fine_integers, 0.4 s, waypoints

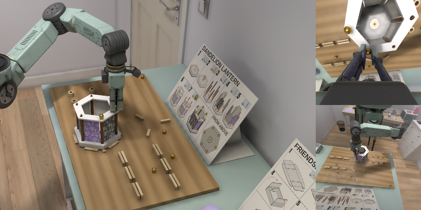R 556 -247 177, 0 0 -100, 46 89 0, 13. Base. Camera -122 -1272 1054, 53 62 -58, 78 -62 5
55635,-24704,17658,7430,30524,3,1321,0,0,0

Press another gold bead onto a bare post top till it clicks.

55643,-24713,17223,7428,30535,17,418,1,-1,0
